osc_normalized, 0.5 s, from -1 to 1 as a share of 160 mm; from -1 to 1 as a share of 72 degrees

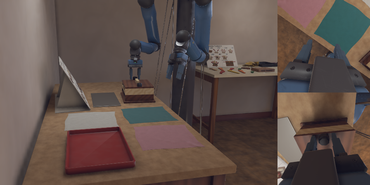R 230 -186 120, 1 0 -100, -78 62 -1, 44. L 439 250 209, 44 4 -90, -22 -96 -15, 64. Base. Camera 1623 965 460, -76 -61 -24, -63 78 1

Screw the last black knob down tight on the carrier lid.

[0.003, 0.003, 0.000, -0.003, -0.007, 0.809, 0.06, 0.000, 0.000, 0.000, 0.000, 0.000, 0.000, -0.37, 0.000, 0.000, 0.000]
